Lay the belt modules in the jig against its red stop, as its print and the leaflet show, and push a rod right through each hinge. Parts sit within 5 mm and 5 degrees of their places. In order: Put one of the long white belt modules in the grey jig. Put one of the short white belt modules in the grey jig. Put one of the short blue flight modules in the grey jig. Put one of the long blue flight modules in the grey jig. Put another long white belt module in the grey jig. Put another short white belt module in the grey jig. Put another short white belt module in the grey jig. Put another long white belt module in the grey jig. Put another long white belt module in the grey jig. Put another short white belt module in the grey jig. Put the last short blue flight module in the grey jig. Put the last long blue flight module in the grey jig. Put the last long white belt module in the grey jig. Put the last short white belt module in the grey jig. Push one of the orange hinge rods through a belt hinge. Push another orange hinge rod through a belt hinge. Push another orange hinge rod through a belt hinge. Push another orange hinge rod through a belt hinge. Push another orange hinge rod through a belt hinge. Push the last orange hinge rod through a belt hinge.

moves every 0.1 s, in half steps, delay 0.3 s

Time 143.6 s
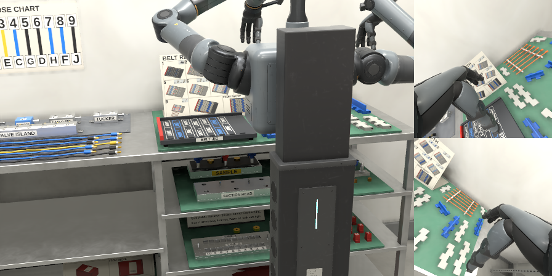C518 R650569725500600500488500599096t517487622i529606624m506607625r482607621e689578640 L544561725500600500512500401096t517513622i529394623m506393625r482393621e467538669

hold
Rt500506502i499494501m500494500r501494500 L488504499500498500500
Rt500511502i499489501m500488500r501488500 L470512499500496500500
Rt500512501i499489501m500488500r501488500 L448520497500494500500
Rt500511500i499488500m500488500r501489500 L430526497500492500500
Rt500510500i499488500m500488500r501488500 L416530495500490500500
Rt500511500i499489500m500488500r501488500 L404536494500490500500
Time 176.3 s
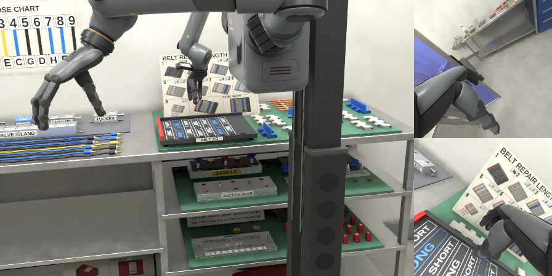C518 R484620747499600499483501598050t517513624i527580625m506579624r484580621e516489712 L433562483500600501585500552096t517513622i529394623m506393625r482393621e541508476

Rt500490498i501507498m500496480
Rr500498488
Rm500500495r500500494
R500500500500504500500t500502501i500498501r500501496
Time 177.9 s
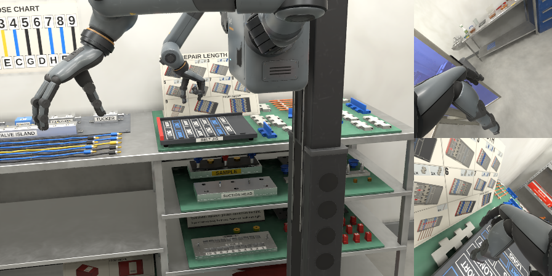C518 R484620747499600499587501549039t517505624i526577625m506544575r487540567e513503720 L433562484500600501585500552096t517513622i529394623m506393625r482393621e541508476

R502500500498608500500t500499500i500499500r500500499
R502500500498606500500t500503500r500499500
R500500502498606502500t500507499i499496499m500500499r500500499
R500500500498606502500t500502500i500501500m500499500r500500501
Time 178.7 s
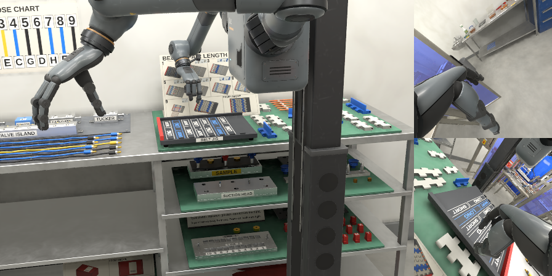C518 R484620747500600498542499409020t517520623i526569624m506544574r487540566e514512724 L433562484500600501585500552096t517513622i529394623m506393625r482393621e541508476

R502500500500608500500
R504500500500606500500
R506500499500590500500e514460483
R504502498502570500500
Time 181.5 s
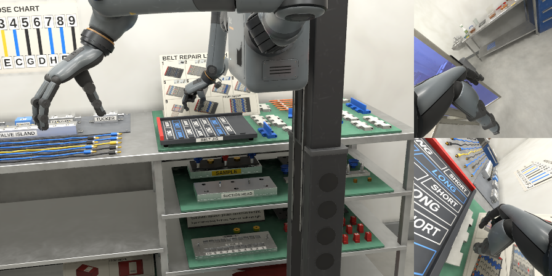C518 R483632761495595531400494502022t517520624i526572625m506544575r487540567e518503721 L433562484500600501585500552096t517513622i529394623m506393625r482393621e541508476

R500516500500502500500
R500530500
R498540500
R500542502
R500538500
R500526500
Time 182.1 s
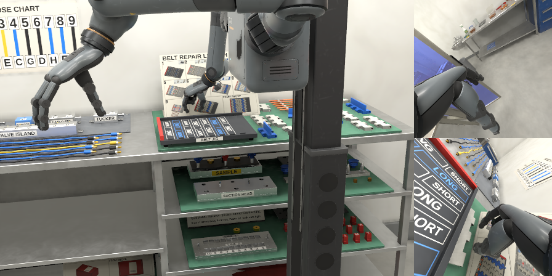C518 R482636761495595531400494503022t517520624i526572625m506544575r487540567e517506722 L433562483500600501585500552096t517513622i529394623m506393625r482393621e541508476

R500512500
hold
hold
Rt500506500i499495500
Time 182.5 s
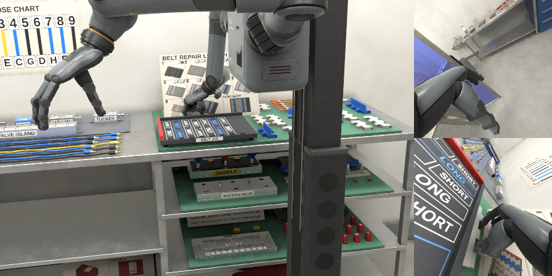C518 R482644761495595531400494502022t517520624i526572625m506544575r487540567e515513724 L433562484500600501585500552096t517513622i529394623m506393625r482393621e541508476

Rt500512500i499489500
Rt500512500i499488500
Rt500503500i499496500
Rt501505498i500493497m500500498r500500498
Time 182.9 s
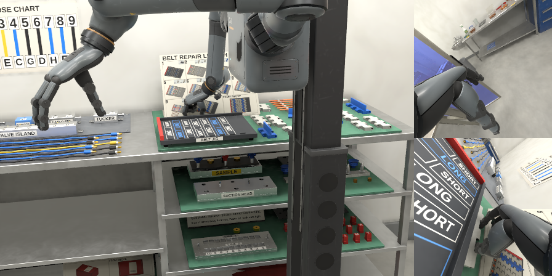C518 R482644761495595531400494502021t517520624i526571625m506544575r487540567e515513724 L433562483500600501585500552096t517513622i529394623m506393625r482393621e541508476

R502502500t502513495i499486494m500500497r500500497
Rt502515495i499485494
Rt502511497i499490497m500500497r500500497
Rt503511498i499489497m500500497r500500497
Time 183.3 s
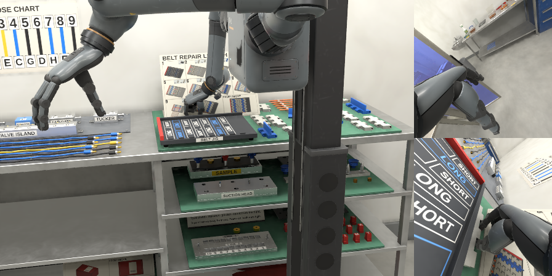C518 R482644761495595531400494502009t516528624i525564625m506544575r487540567e515514724 L433562483500600501585500552096t517513622i529394623m506393625r482393621e541508476

Rt503508498i499488496m500500497r500500497
Rt503507498i499487495m500500497r500500497
Rt503506498m500500497r500500497
Rt502507498i499485494m500500497
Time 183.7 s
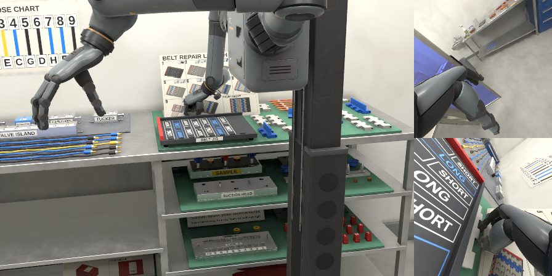C518 R482644762495595531400494502000t515537621i525559623m506544572r487540563e515514724 L433562484500600501585500552096t517513622i529394623m506393625r482393621e541508476

R507490495m500500497r500501498
R507472495t502505499m500500497r500501498
R505448494t502505499i499490496
R500428498m500501498r500501499
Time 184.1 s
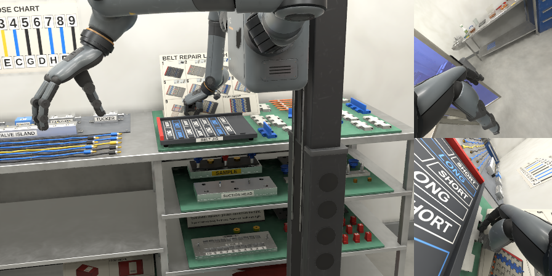C518 R481644761495595531400494502000t517544619i524556623m506544568r487540559e514514724 L433562484500600501585500553096t517513622i529394623m506393625r482393621e541508476

R499428490500492500500t501490504i501509504m500500510r500499509
R496440476500480500500
R496462465500474500500
R496484478500482500500
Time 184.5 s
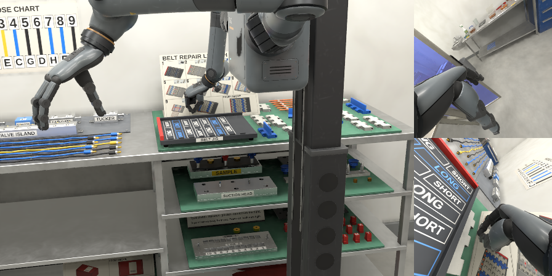C518 R483634761495595531400494503000t515545620i524550621m506544564r487541557e517504722 L433562484500600501585500552096t517513622i529394623m506393625r482393621e541508476

Rm500500501r500500501
hold
Rt500497500i500502500
R504504504500504500500t500492500i501508500
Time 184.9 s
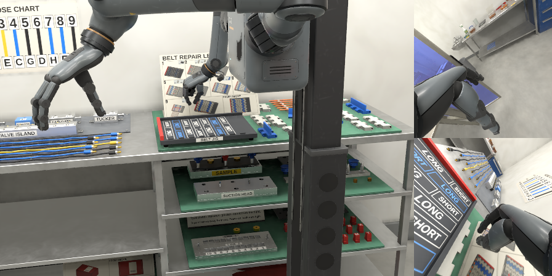C518 R482625755491595531401494489000t517536623i524558625m506544574r487540566e520496718 L433562484500600501585500552096t517513622i529394623m506393625r482393621e541508476

R509510511500510500500t500487500i501513500
R512516517500514500500t500488500i501512500
R516520522498516500500
R514524522498516500500
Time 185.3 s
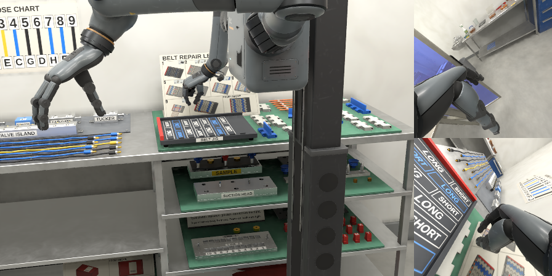C518 R482625756491595530401494489004t517532623i525561625m506544575r487540567e520497718 L433562484500600501585500552096t517513622i529394623m506393625r482393621e541508476

R511530515500512500500
R505532509500506500500
R504530502
R502518500
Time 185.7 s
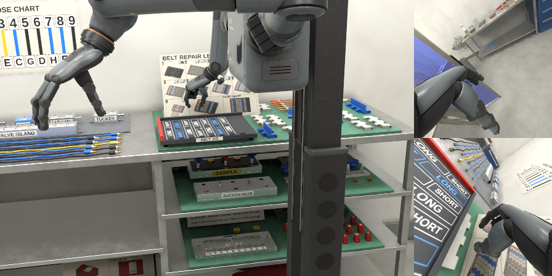C518 R485629760494595530400494500021t517521623i526572625m506544575r487540567e518500720 L433562484500600501585500552096t517513622i529394623m506393625r482393621e541508476

R500506500
hold
hold
R500512498500502500500
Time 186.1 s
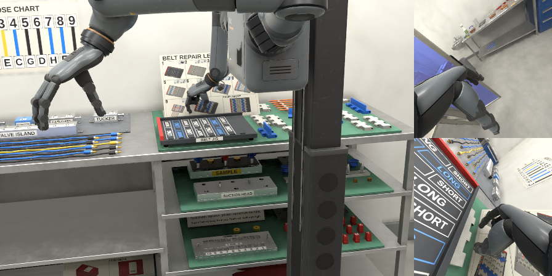C518 R486635761495595530400494503021t517520623i526573625m506544575r487540567e517506722 L433562484500600501585500552096t517513622i529394623m506393625r482393621e541508476

R500526498
R500534500
R502532500
R502528500
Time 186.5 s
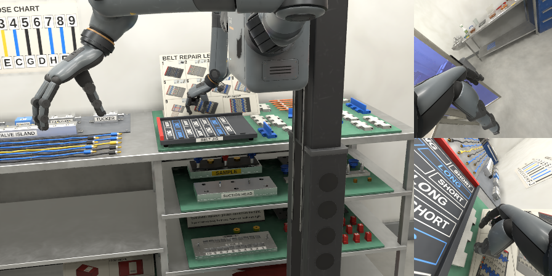C518 R486637761495595530400494504021t517520623i526573625m506544575r487540567e517506722 L433562483500600501585500552096t517513622i529394623m506393625r482393621e541508476

R500522498
hold
R500506498
R500506500500500500500
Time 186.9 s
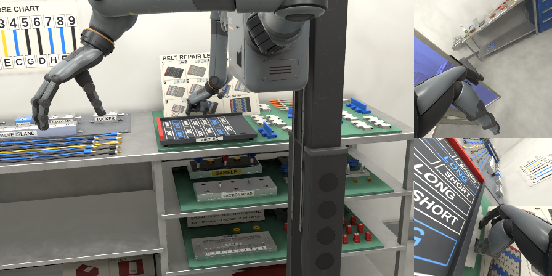C518 R486643761496595530400494504021t517520623i526573625m506544575r487540567e515513724 L433562484500600501585500552096t517513622i529394623m506393625r482393621e541508476

hold
Rt501500501
R500504500498500500500
R500504502490500499500t502500501
R500504504482498498500
R500504502484498498500
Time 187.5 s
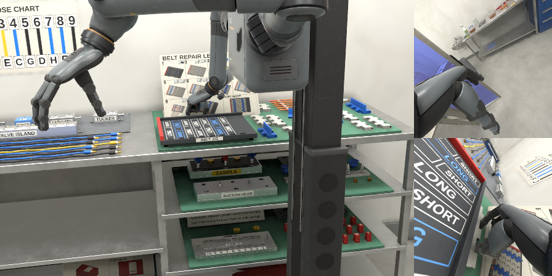C518 R486644761496595531400494504021t516521623i526573625m506544575r487540567e515514725 L433562483500600501585500552096t517513622i529394623m506393625r482393621e541508476

R500506500t502499500
hold
hold
R502502496
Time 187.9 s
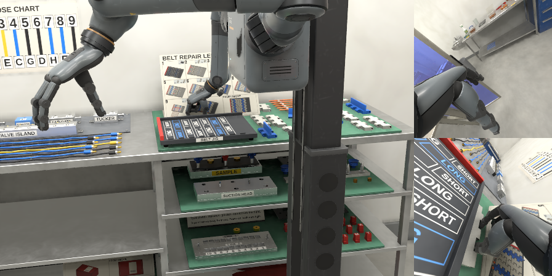C518 R486644761497598522400496504021t516521624i526573625m506544575r487540567e515513725 L433562483500600501585500552096t517513622i529394623m506393625r482393621e541508476

R505500494t503499500
hold
hold
hold
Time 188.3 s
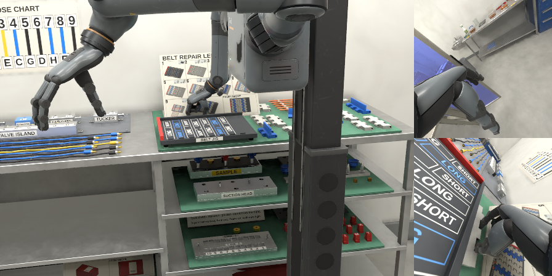C518 R486644761497598522400496503021t516520624i526573625m506544575r487540567e515514725 L433562483500600501585500552096t517513622i529394623m506393625r482393621e541508476

Rt500505500i499495500
Rt500511500i499489500
Rt500512500i499488500
Rt500506500i499494500
Rt501503499i500495498m500500499r500500499
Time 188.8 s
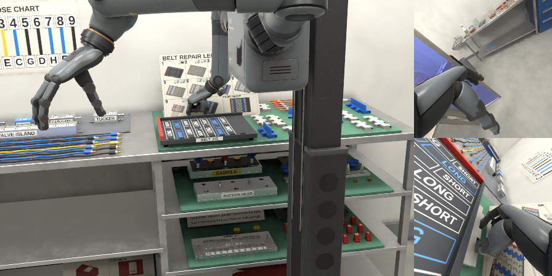C518 R486644761497598521400496503018t517522624i526570625m506544575r487540567e515513724 L433562484500600501585500552096t517513622i529394623m506393625r482393621e541508476

Rt502510496i499488495m500500497r500500497
Ri499489495
Rt501508498i499492498m500500497r500500497
Rm500500497r500500497
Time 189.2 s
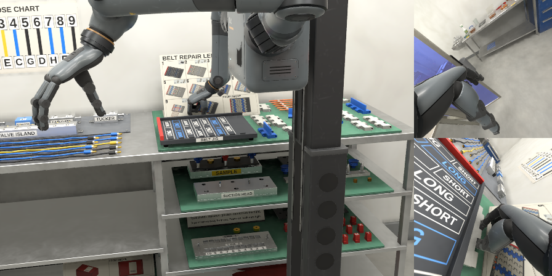C518 R486644760496598521400496504009t516529624i525564625m506544574r487540566e515513724 L433562483500600501585500552096t517513622i529394623m506393625r482393621e541508476

Rm500500497r500500497
Rm500500497r500500497
hold
Rm500500497r500501497
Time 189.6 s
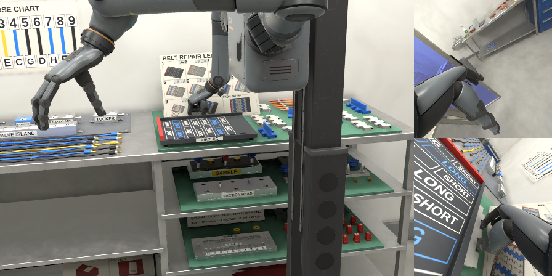C518 R486644760497598521400496504007t516530623i525563625m506544570r487540562e515513724 L433562484500600501585500552096t517513622i529394623m506393625r482393621e541508476

R500496500
R500488504
R499474506m500500497r500501498
R500458502
R500442500
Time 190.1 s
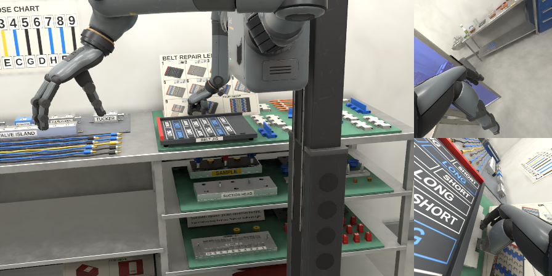C518 R486644760497598521400496504007t516530623i525563625m506544566r487541558e515513724 L433562484500600501585500552096t517513622i529394623m506393625r482393621e541508476

R500426498
R499430488500492500500t502508498i499491497m500501500r500501500
R497454472500478500500t502510498i499489497
R494478461500468500500t503512497i499488496
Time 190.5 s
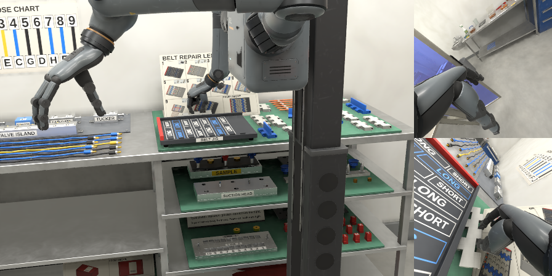C518 R486637761496598521400496504007t516530623i525563625m506544564r487542557e517506722 L433562484500600501585500552096t517513622i529394623m506393625r482393621e541508476

R490494459500464500500t503514496i499486495
R491500455498464500500t503516495i499485494
R493502453498462500500t504518494i499483493
R491502453500462500500
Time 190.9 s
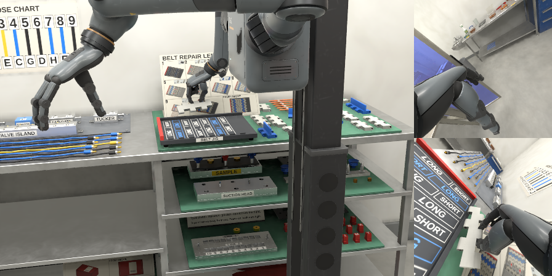C518 R485624756494597521401496490007t516530623i525562625m506545564r486543556e519496718 L433562483500600501585500552096t517513622i529394623m506393625r482393621e541508476

R491502453500462500500
R493500453500464500500t504514496i499486495
R493500455500464500500t504516495i499484494
R491502455498462500500t504510498i499490497m500500499
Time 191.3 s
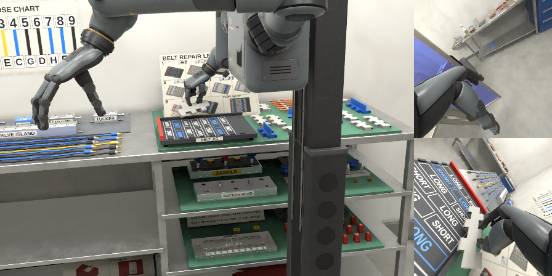C518 R483625746488598518407496462006t515531623i525562624m506545564r486543556e518496717 L433562484500600501585500552096t517513622i529394623m506393625r482393621e541508476

R491502455498462500500t503508498i499492497
R491500455500462500500t503506499i499493498
R491500453500462500500
R493500453500464498500
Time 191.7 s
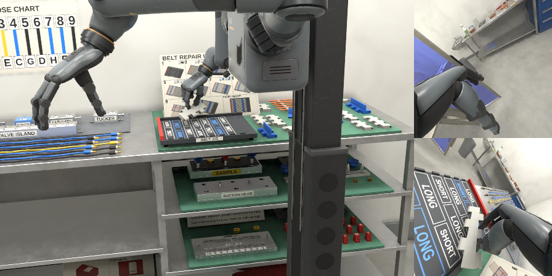C518 R481625735483598514422496438006t515531623i525562624m506545563r486543556e518496717 L433562484500600501585500552096t517513622i529394623m506393625r482393621e541508476

R491500455498464498500
R491500455498462500500
R491502455500462500500
R491502455500464500500t502508498
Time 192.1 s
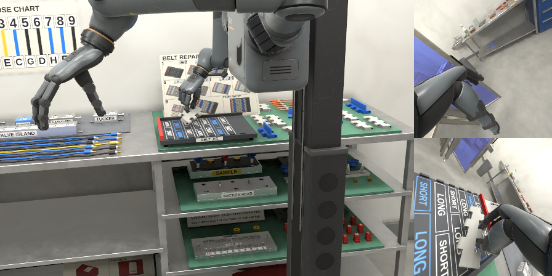C518 R479625726480598510440496420007t516530623i525563625m506545563r486543556e517495717 L433562484500600501585500552096t517513622i529394623m506393625r482393621e541508476

R491500455498464500500
R491504455498464500500
R490512457500466500500t502510497i499491497m500500501
R493526467500472500500t502508498i499492498
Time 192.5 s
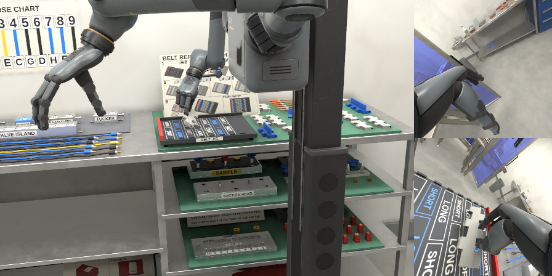C518 R477625716479598504465496407007t516530623i525563625m506545563r486543556e516496717 L433562484500600501585500552096t517513622i529394623m506393625r482393621e541508476

R496544481500484500500t502507498i499493498
R499548494
R500538498t502508498i499491497
R502524500t501508498i499493498
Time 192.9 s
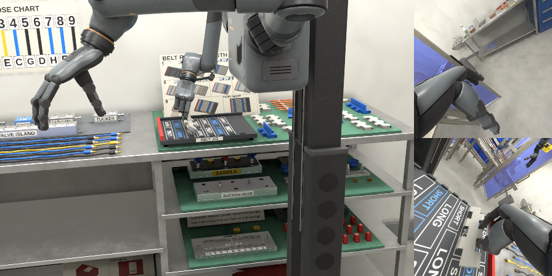C518 R475628706478598498492496400007t516530623i525563625m506545563r486543556e514500719 L433562483500600501585500552096t517513622i529394623m506393625r482393621e541508476

hold
Rt501510498i499493498
Rt502511497i499491497
R500504502t502514496i499489496
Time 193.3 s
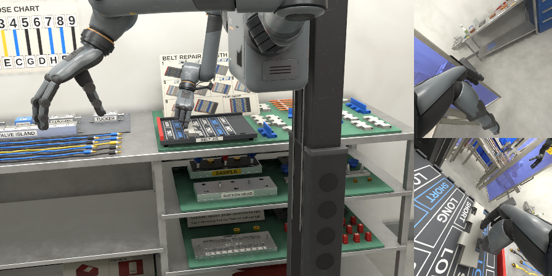C518 R475636704478598497495495400008t517529623i525562624m506545564r486543556e514508723 L433562484500600501585500552096t517513622i529394623m506393625r482393621e541508476

Rt501507498i499495498
Rt500499500i500500501
Ri500501500
Rt500498500i500502500
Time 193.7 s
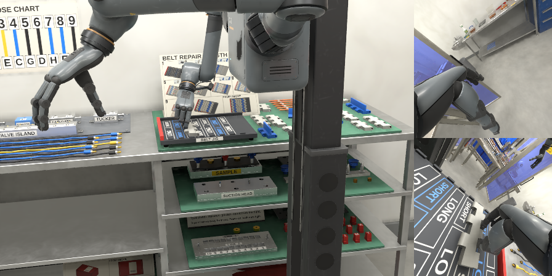C518 R475636704478598497495496400007t516529623i525562624m506545564r486543556e514508723 L433562483500600501585500552096t517513622i529394623m506393625r482393621e541508476

Rt500499500i500503500
Rt501498500i501504501
Rt501493500i501510501m500499504r500499504
Rt501491500i501512501m500500506r500499505
